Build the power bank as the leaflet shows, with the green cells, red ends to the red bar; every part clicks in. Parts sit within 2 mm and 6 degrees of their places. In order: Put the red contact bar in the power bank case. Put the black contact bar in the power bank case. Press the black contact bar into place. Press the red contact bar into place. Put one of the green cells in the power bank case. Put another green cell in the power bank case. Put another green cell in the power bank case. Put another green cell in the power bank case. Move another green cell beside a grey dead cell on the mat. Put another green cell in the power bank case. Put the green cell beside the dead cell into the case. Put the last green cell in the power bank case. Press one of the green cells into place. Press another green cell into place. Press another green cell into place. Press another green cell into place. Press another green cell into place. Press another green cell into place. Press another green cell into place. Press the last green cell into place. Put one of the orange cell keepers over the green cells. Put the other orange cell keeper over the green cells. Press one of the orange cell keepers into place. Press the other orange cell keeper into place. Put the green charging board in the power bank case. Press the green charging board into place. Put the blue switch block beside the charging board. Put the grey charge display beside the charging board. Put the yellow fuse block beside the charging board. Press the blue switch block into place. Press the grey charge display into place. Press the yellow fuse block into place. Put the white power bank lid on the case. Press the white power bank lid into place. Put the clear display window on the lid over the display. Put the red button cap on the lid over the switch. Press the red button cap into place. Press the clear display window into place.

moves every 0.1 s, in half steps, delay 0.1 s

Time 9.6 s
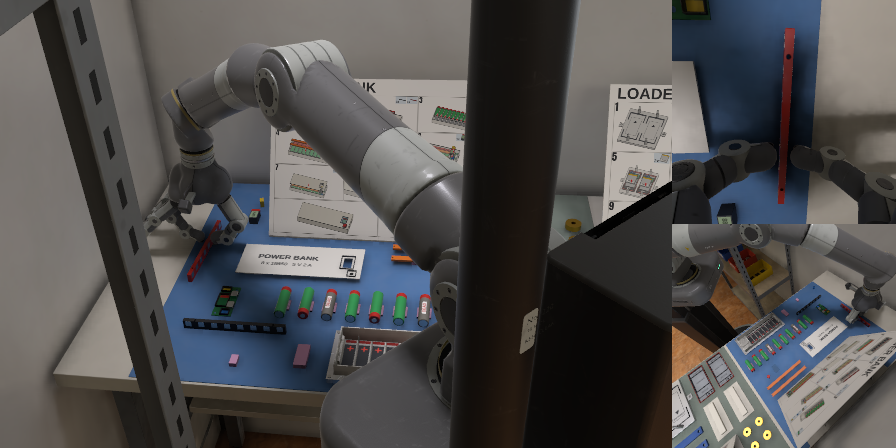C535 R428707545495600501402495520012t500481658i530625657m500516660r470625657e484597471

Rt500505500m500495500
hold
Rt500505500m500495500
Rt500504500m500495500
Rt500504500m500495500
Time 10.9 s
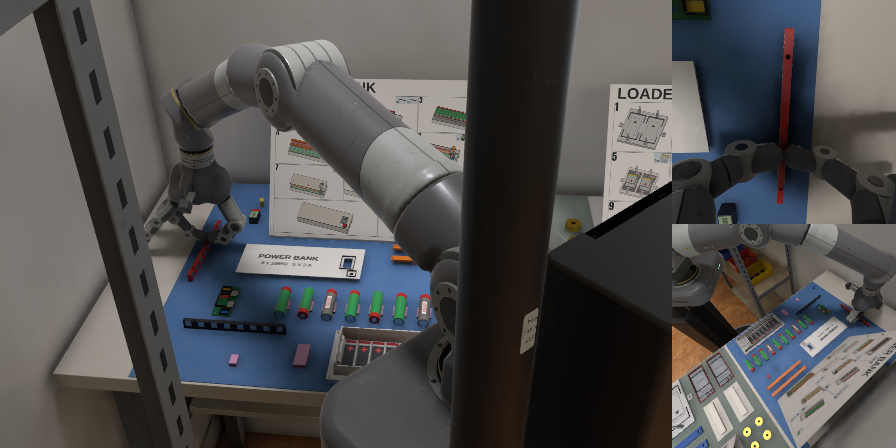C535 R428706545495600501402495520000t500487658i530614665m500510660r470614665e484596471

R509468495501504502500i500492505r500492505
R524456485500514503500i500493505r500493505
R542460472500526503500
R560478463501538504500i500495503r500495503
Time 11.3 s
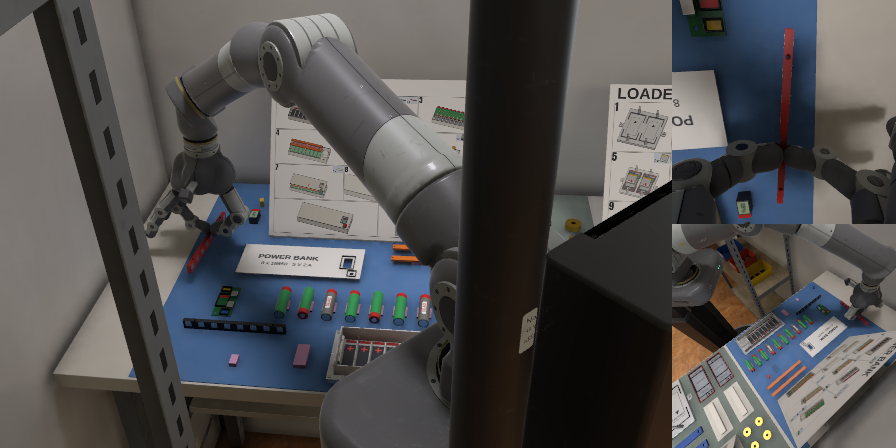C535 R433698542494600502405493531000t500487658i530606671m500510660r470606671e488583469

R569490455501544504500i500499500r500499500
R580492449501550504500
R589496441501558504500i500499500r500499500
R595496436503562503500i500497502r500497501
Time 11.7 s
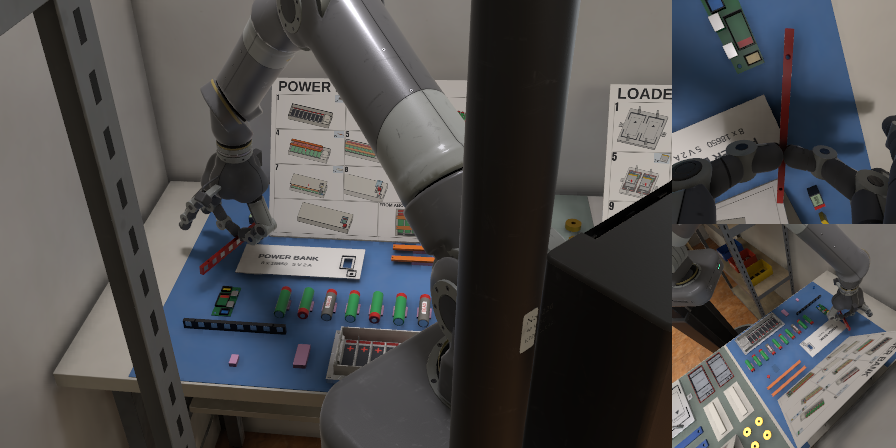C535 R451697530491599507425488565000t500487658i530604672m500510660r470604672e496563462

R598496436503560503500i500496502r500496502
R595498436503560503500
R595498436504562502500
R593498437503562500500
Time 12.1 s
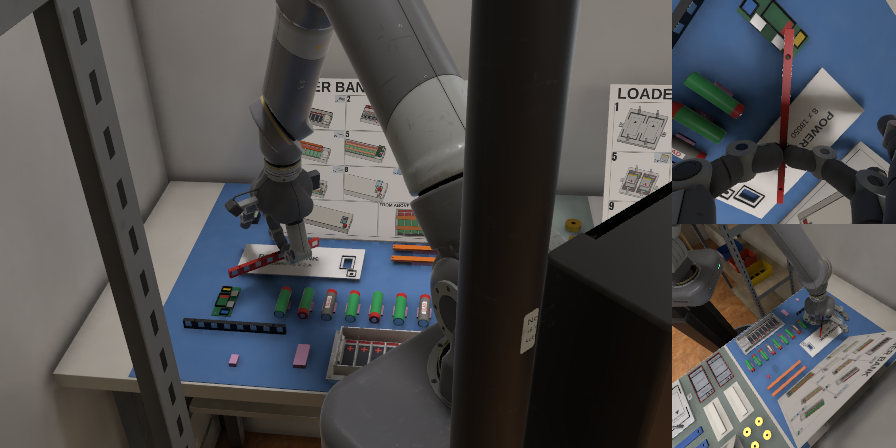C535 R475696515494599516469483594000t500487658i530600674m500510660r470601674e500549452

R592498438503560500500
R584498445504554499500
R572498452503546497500
R553498463502534499500
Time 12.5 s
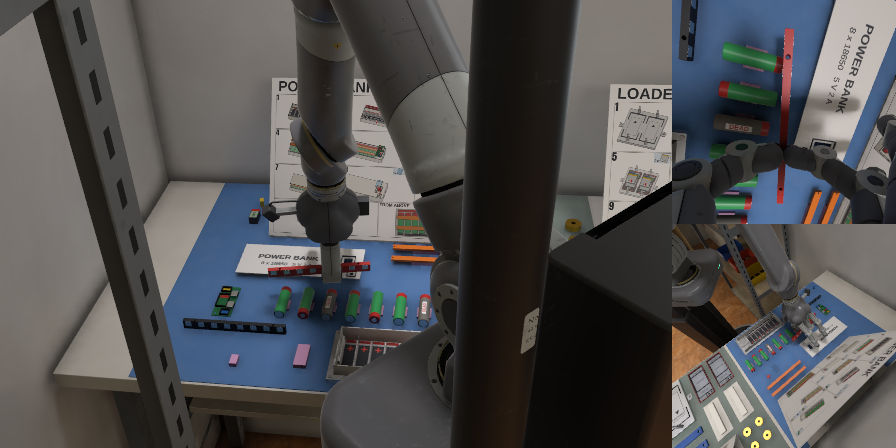C535 R491695504500598520504480598000t500487658i530600674m500510660r470600674e500541443

R536500478502524499500
R519500489500512497500
R505500496
hold
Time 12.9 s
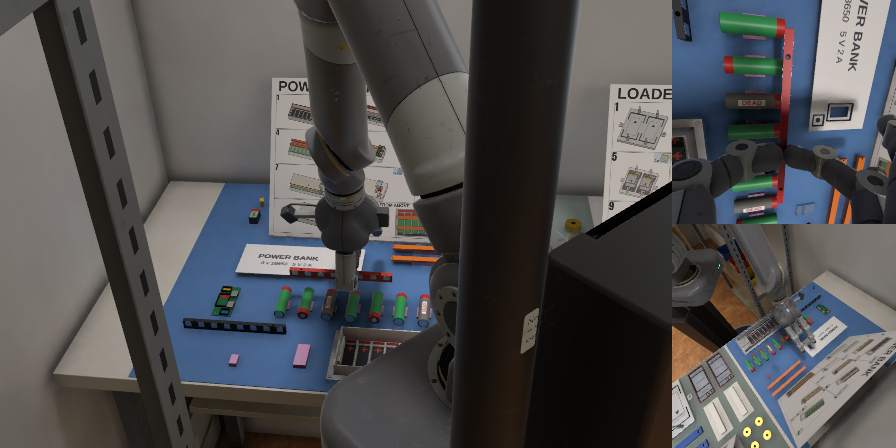C535 R496695501503598520515479597000t500487658i530600674m500510660r470600674e499540441

R500500500500500500500
hold
R500500500
B494500500
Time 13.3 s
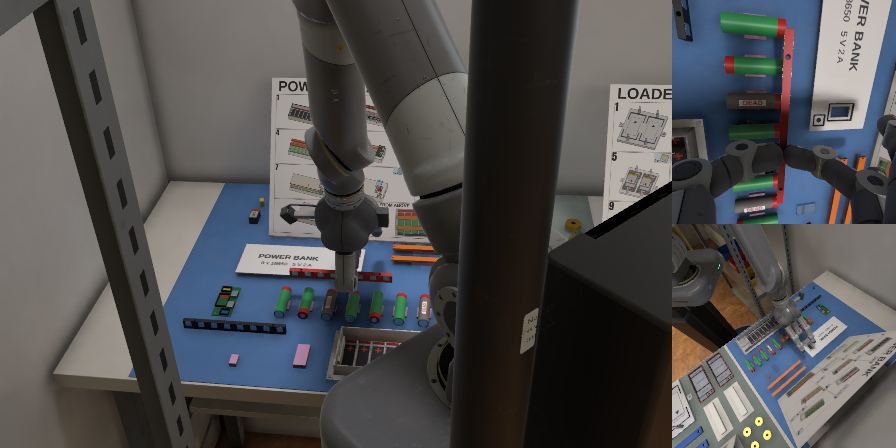C535 R496695501503598521515479597000t500487658i530600674m500510660r470600674e499540441

B481500500
B465500500
B454500500
B448500500
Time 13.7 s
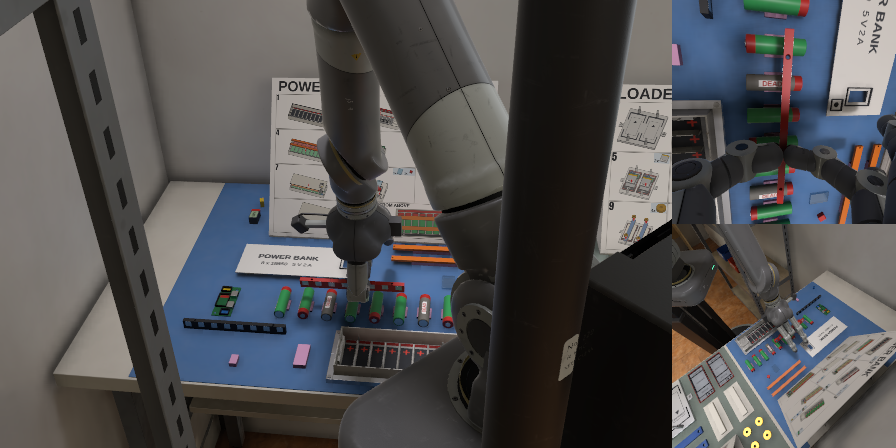C535 R506695488503598520515479597000t500487658i530600674m500510660r470600674e507540430

B447500500
B450500500
B459500500
B473500500
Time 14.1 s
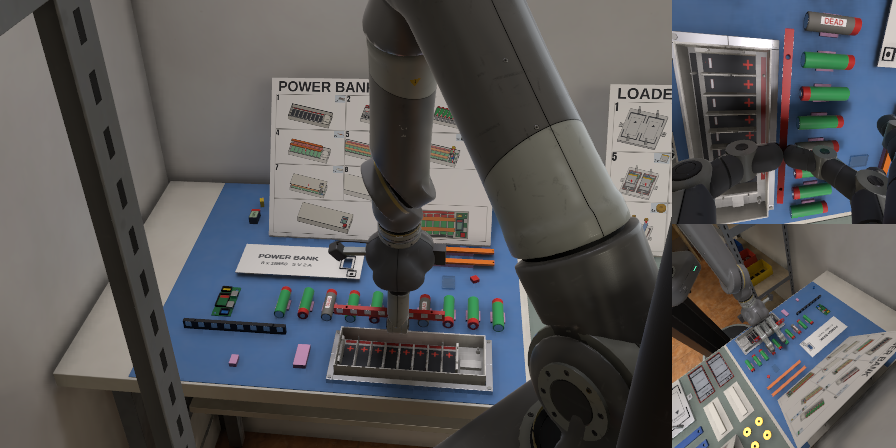C535 R519695471503598521515479597000t500487658i530600674m500510660r470600674e520540413

B489500500
hold
hold
hold
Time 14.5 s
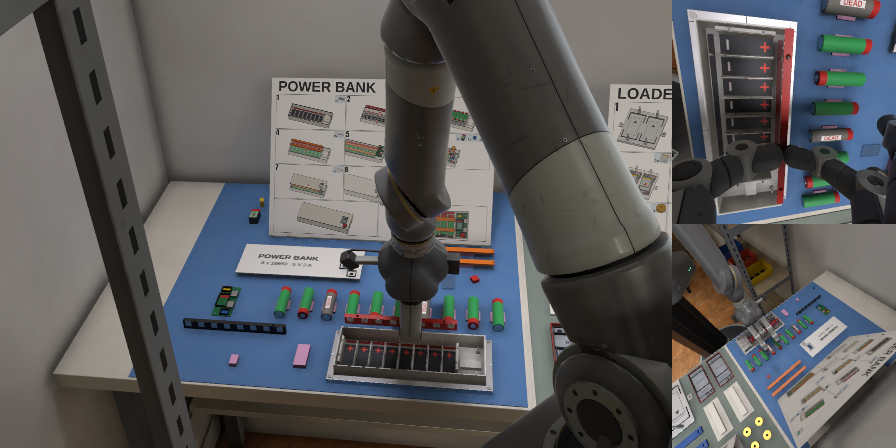C535 R519695471503598520515479597000t500487658i530600674m500510660r470600674e522540410

hold
R500514500497500500500
R500528500494500500500
R500530500
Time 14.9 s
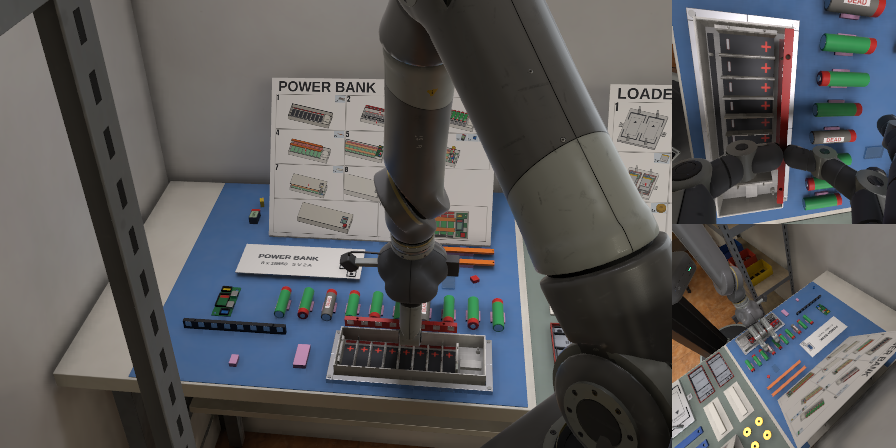C535 R519698471503598518515481597000t500487658i530600674m500510660r470600674e521542413

R500522500
R501516502
R501510504
R498506504
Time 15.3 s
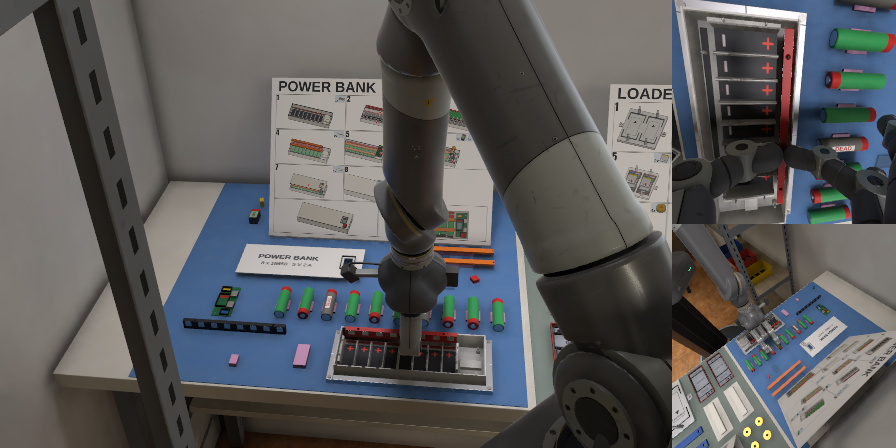C535 R519702471503598518515482597000t500487658i530600674m500510660r470600674e521545416

R497506500
R502504499
hold
hold
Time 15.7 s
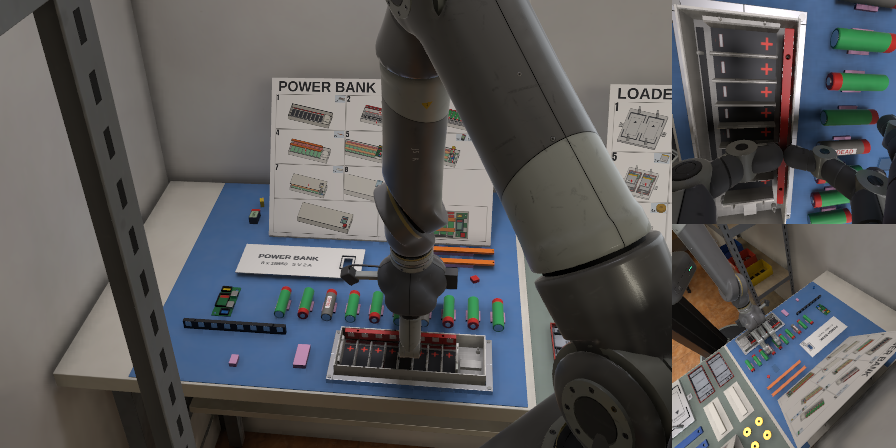C535 R519703471503598518515482597000t500487658i530600674m500510660r470600674e521546417

R499500498
hold
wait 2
Rt500502499m500497498
R500500500499500498500t500499500m500499500
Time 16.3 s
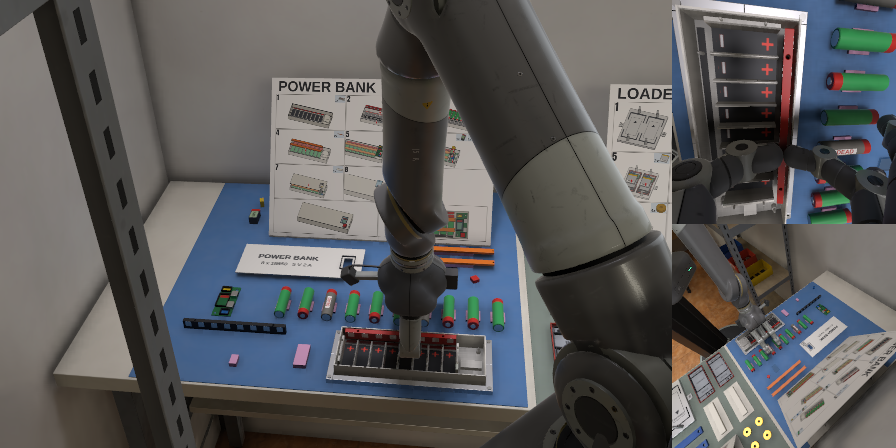C535 R519703471503598518515482597000t500487658i530600674m500510660r470600674e521546417

Rt500498500m500502500
R500496500501500502500t500497500m500503500
R500486500t500496500m500505500
R497476500500494500500t500496500i500510494m500506500r500510494
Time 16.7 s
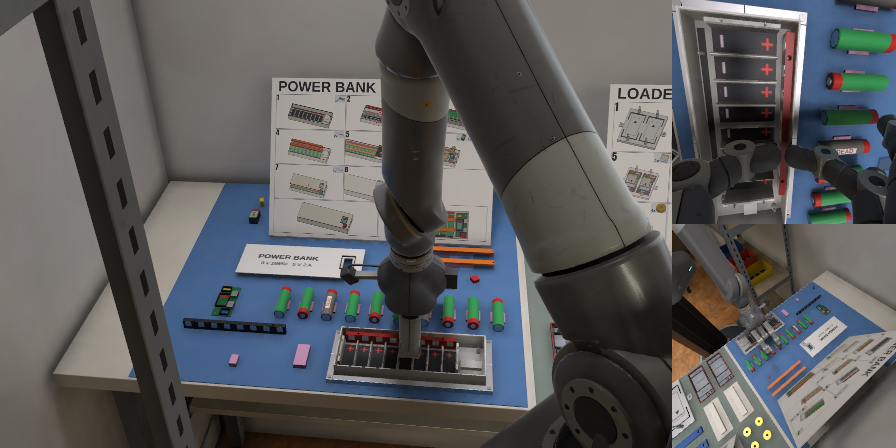C535 R519702471503598518515482597005t500484659i530600674m500512660r470600674e521545416

R477474504499470498500i500516490r500516490
R454478510497444500500i500516490r500518488
R435488516496420501500i500514490r500514490
R422496519494404500500i500510492r500510493
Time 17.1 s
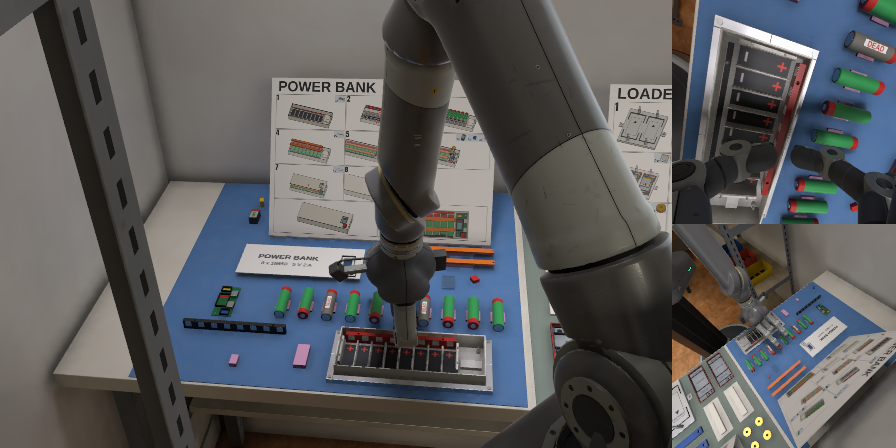C535 R510698473496599516476483596012t500482658i530617663m500517660r470618662e526543416

R416500518496396498500i500507494r500506495
R413500518496394498500
R415500520496396498500i500502498r500501499
R415500520497398497500r500504496
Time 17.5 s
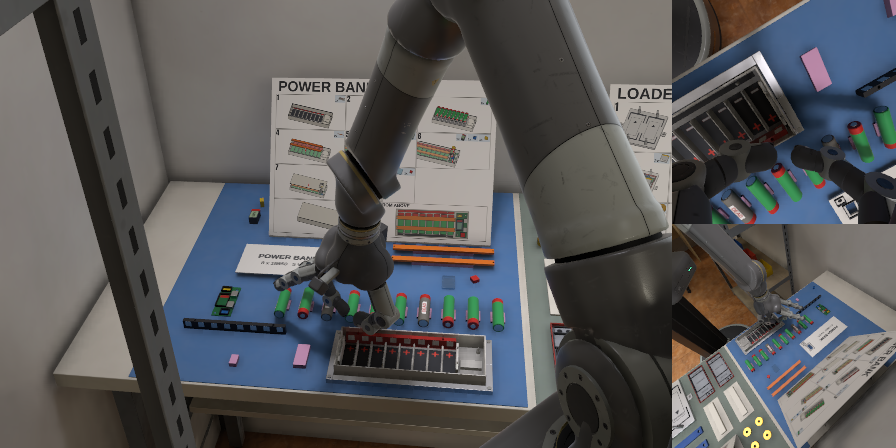C535 R491697477489599507413488549012t500481658i530624658m500517660r470621660e532549426

R412500519499396498500
R412500519499396498500r500504497
R413500518500396497500
R413500518502396496500r500502498
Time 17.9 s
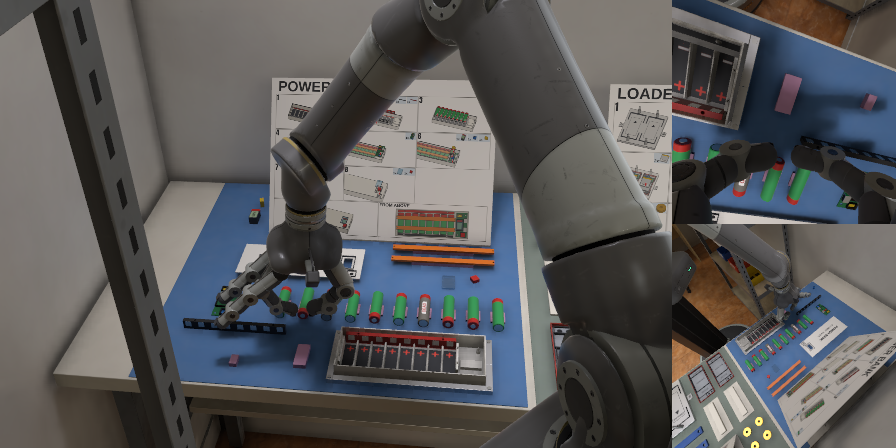C535 R471697481491600497405490470012t500481658i530624657m500517660r470624658e531560435

R415500517503398497500
R416502516503402497500
R421502515504408499500
R428502514504416499500
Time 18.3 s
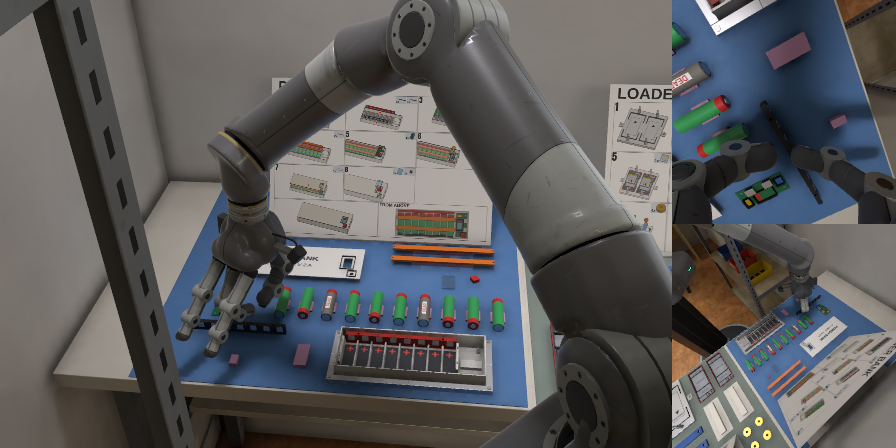C535 R453697484497600494452493413012t500481658i530624657m500517660r470625657e522574440

R448504510503436500500
R465506506503460500500
R484504503503480500500
hold
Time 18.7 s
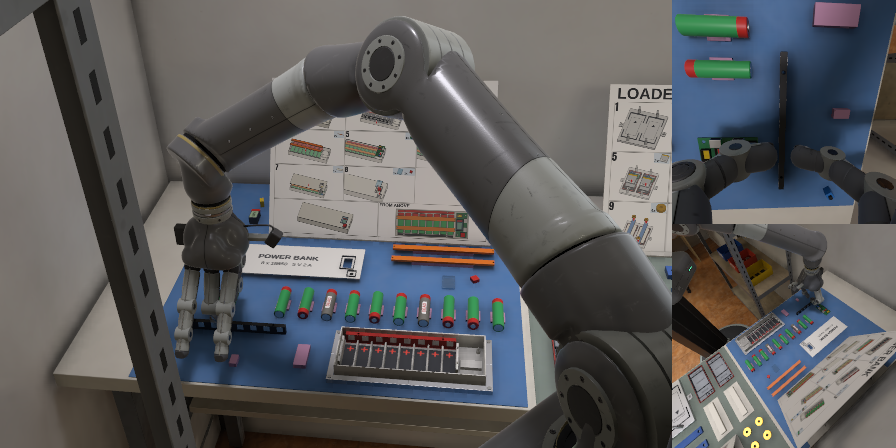C535 R444698486500600495485495401012t500481658i530624657m500517660r470625657e516581440

hold
hold
R506512500
R510526499
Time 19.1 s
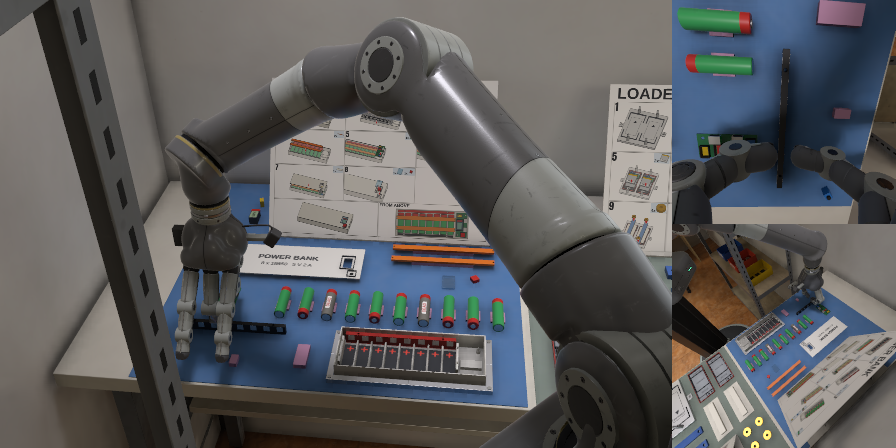C535 R445700486499600495485495401012t500481658i530624657m500517660r470625657e516581441

R513530500
R510526499
R507520499
R503516500
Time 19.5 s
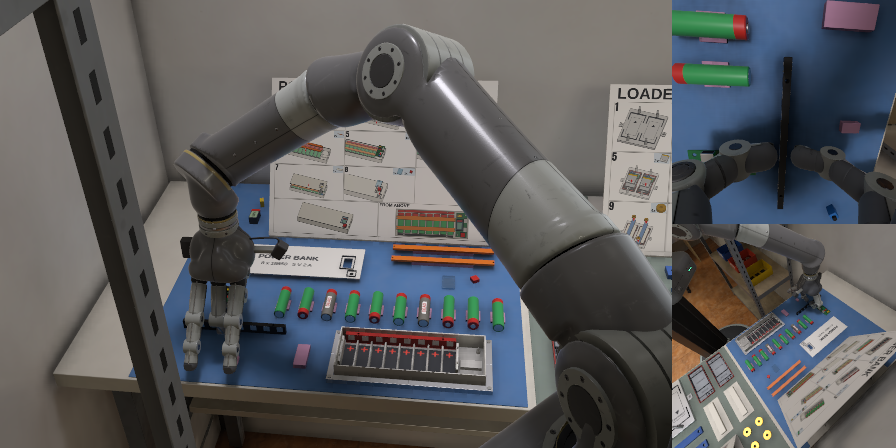C535 R447705486499600495485495401012t500481658i530624657m500517660r470625657e516583442

R500510500
hold
hold
hold
Rt500505500m500494500
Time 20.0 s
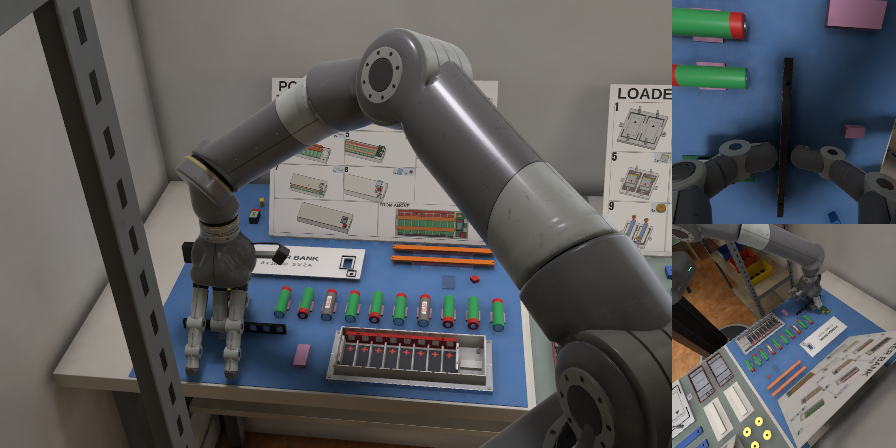C535 R447707486499600495485495401012t500481658i530624657m500517660r470625657e516584442

hold
Rt500505499
Rt500505499m500494499
hold
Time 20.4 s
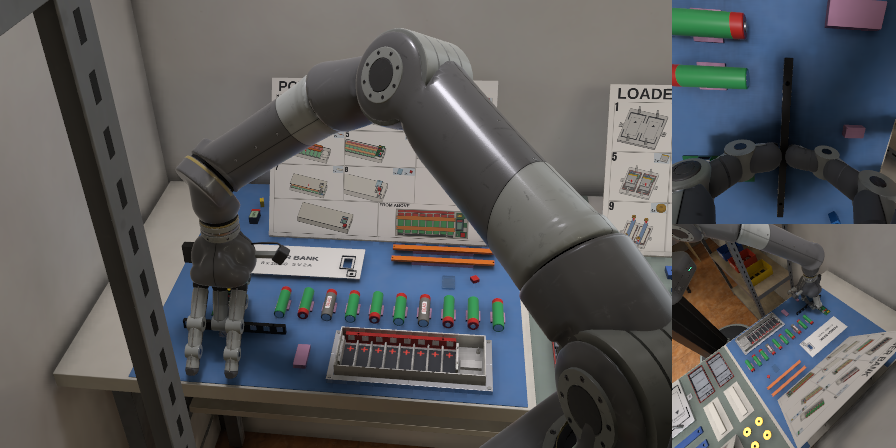C535 R447707486499600495485495401001t500486658i530624657m500511660r470625657e516584442

Rt500501500m500499500
Rt500500499i500499501m500497498r500498502
Rt500501498i500494505m500495497r500493506
Ri500493506
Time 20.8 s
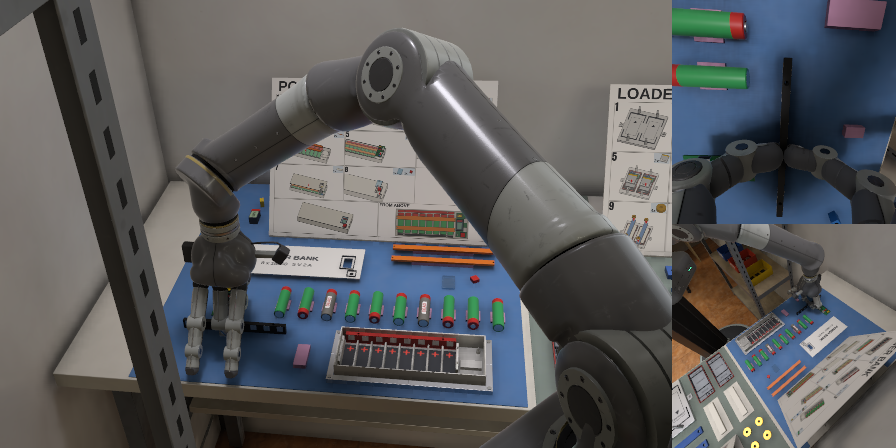C535 R447706486499600495485495401000t500486658i530623658m500510660r470623658e516584442

Rt500503498i500492506m500495498r500493506
Ri500492506r500492506
R500494500i500492506r500492506
R500482500i500492505r500493505
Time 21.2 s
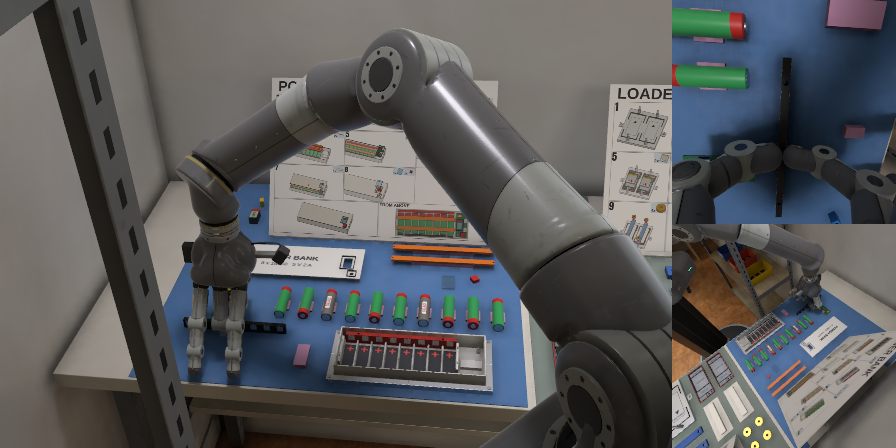C535 R447706486499600495485495401000t500486658i530613666m500509660r470613666e516584442

R512468495i500492505r500493504
R530458485497500500500i500492505r500495503
R556462474496500501500i500493504r500495503
R584478460493500501500i500494504r500495503
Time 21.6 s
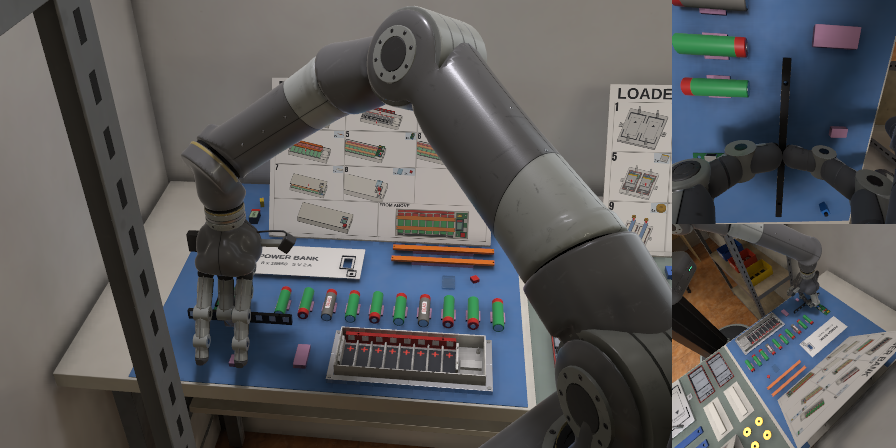C535 R454698482499600494485494401000t500486658i530604671m500509660r470607670e523574441

R601492452491500502500
R605498448491500502500
R605500448492500499500
R605500448492500499500r500498501
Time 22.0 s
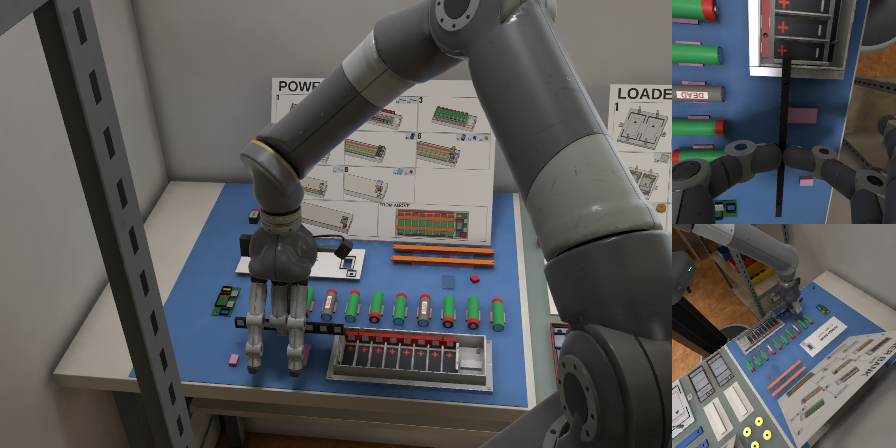C535 R477697471498599489485489402000t500486658i530601674m500509660r470603673e539562439

R605500448490500501500
R608500448490500501500
R601500452490500501500
R587500458
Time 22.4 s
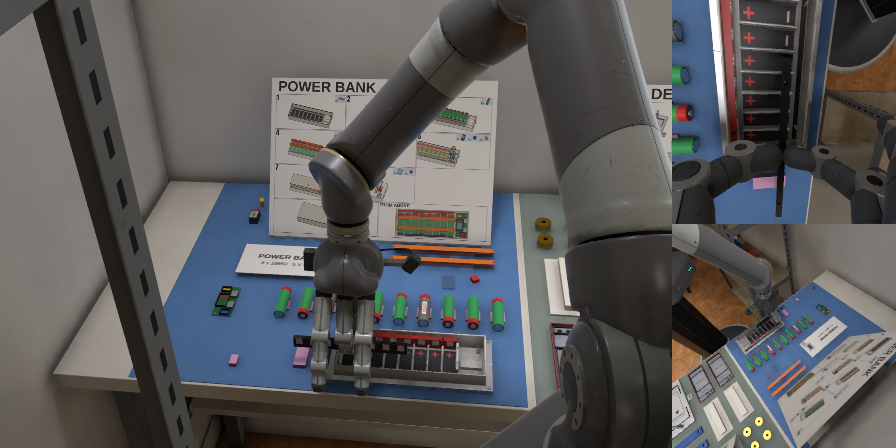C535 R500697460497598483485482403000t500486658i530600674m500509660r470601673e555554435

R569502468494500500500
R546504477
R525504489
R509502495
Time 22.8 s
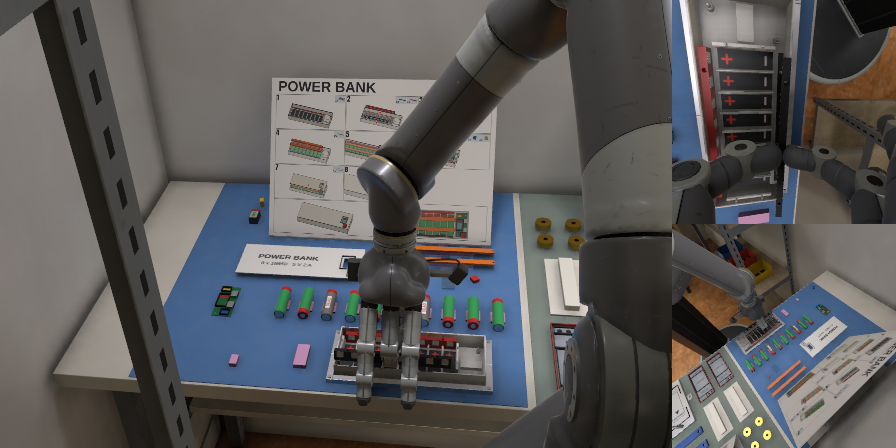C535 R511698454496598481485480403000t500486658i530600674m500509660r470601673e562552433

R502500499497500500500
hold
R500500500
R500504500
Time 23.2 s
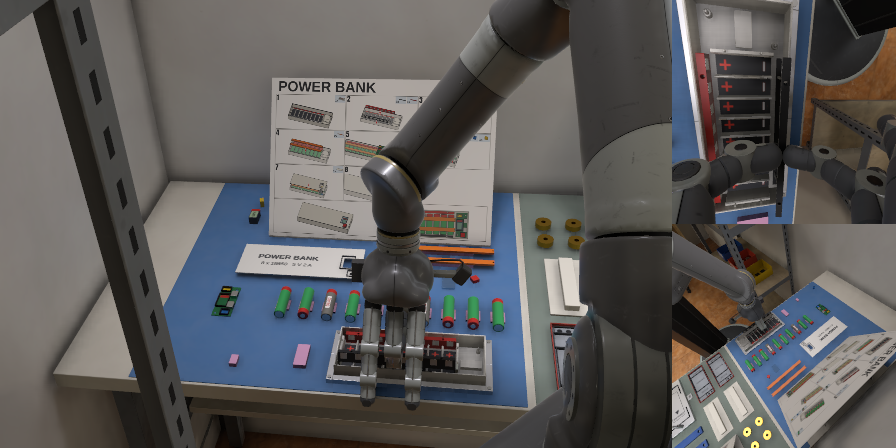C535 R511698454497598479485479403000t500486658i530600674m500509660r470601673e562552433

R503510503
R503514503
R501514502503500500500
R500512497
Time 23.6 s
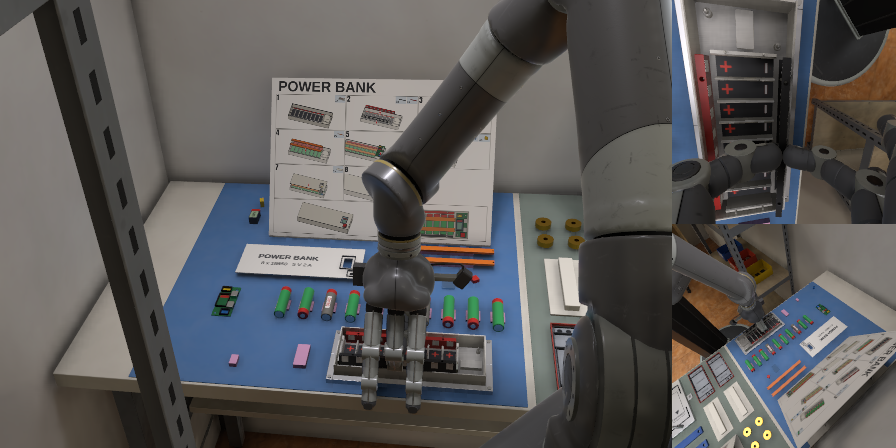C535 R512701455497598480485480403000t500486658i530600674m500509660r470601673e562554434

R499510496500500500500
R500508497
R500508500
hold
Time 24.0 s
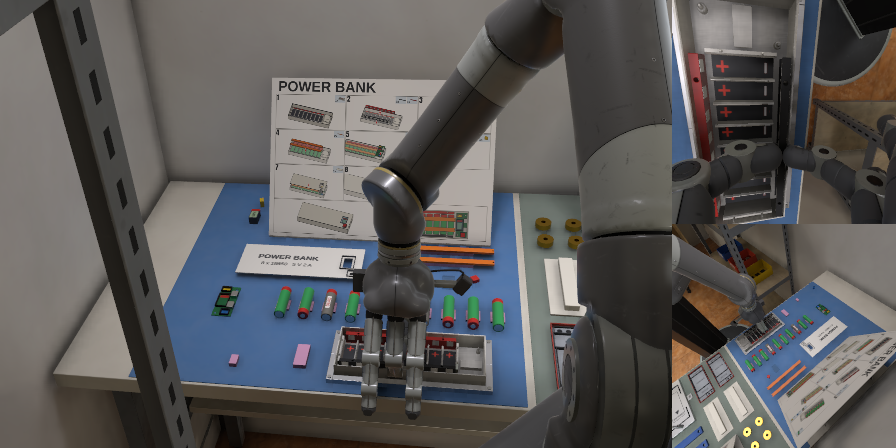C535 R512703454497598480485480403000t500486658i530600674m500509660r470601673e561555435

R502502499
R503502500
hold
R500500500
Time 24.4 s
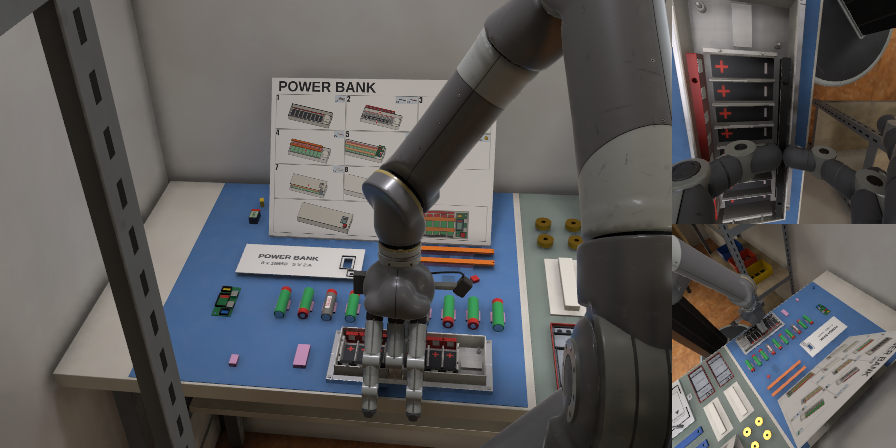C535 R512703454497598480485480403000t500486658i530600674m500509660r470601673e561555435

hold
hold
R500500500501500502500t500502499m500498499
Rt500501500m500499500
Rt500498500m500502500
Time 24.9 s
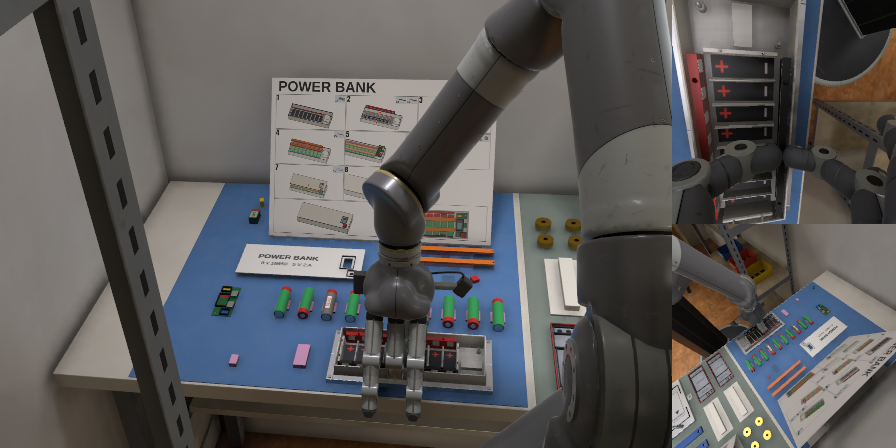C535 R512703454496598480485480403000t500486658i530600674m500509660r470601673e561555435

R500496500t500497500m500503500
R500486500499500498500
R500476500499504498500t500499500i500510494m500504500r500510494
R504474499504522499500i500516490m500502500r500516490
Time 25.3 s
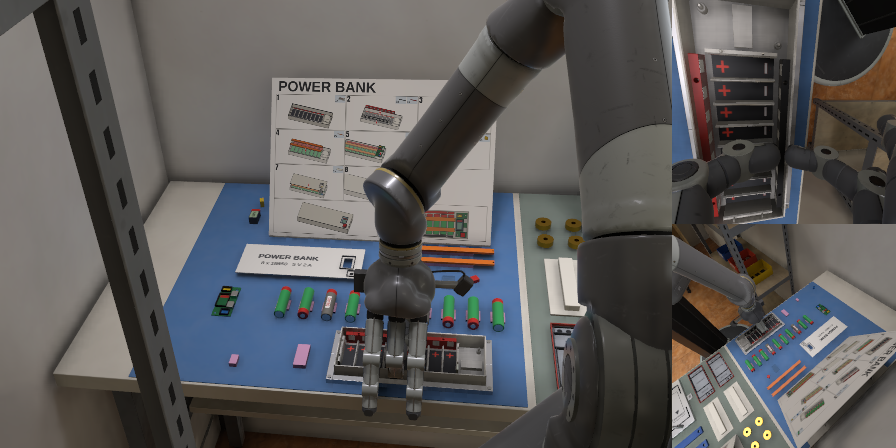C535 R512701454496598480484480403005t500483658i530600674m500512660r470601673e562553434

R512478498510544497500i500516489r500516489
R519484497513566494500t500501500i500514490r500513490
R520492496514582491500i500510492r500509492
R521496498514588488500i500507494
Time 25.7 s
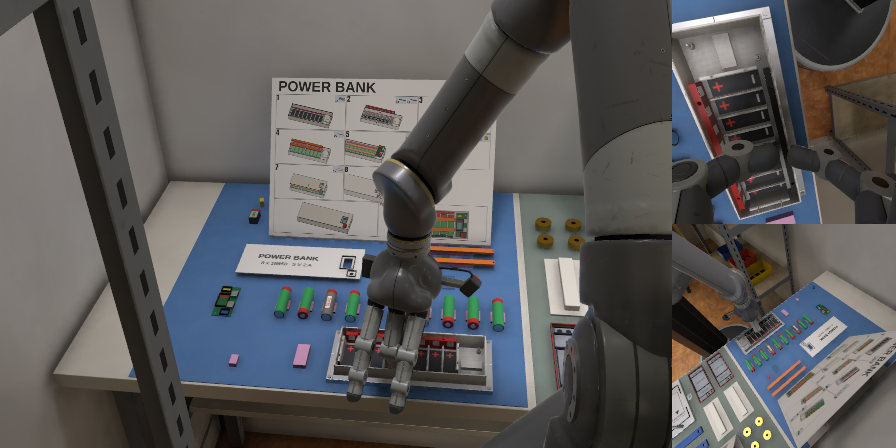C535 R515697454494599490447488416006t500484658i530619662m500513660r470619662e557544425

R520496499512588487500r500504497
R520494499510588484500i500503497
R518496500506586482500i500505496
R516498500504576483500
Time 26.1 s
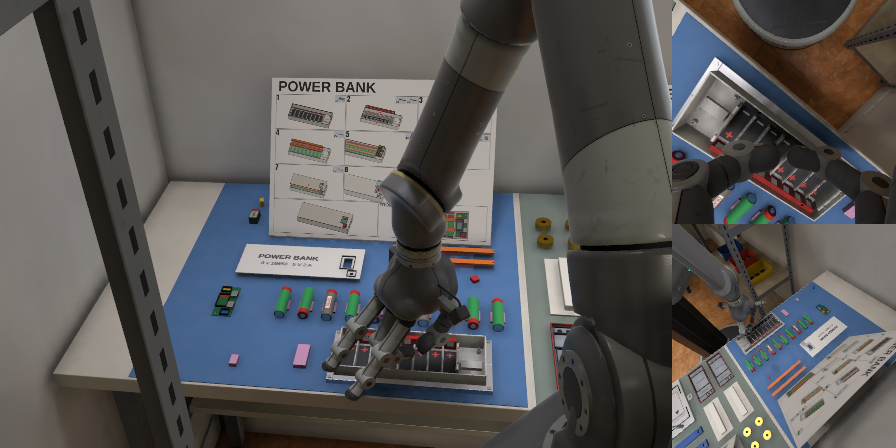C535 R520696454503600500403503477006t500484658i530622660m500513660r470625657e542539417

R514498501503564485500
R511496501501546489500i500501499
R507498499499530493500
hold
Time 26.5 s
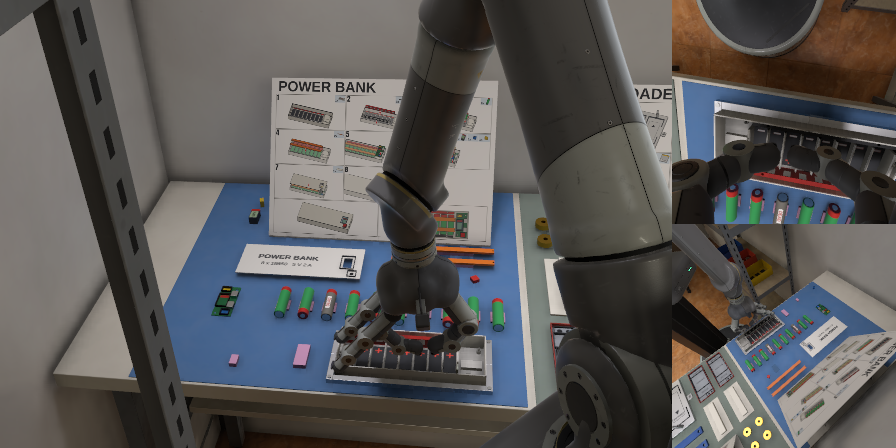C535 R522696454511599499401511512006t500484658i530625656m500513660r470625657e535539415

R500500500499502498500
R500500500
R500500500500500500500
Rt500496500m500504500
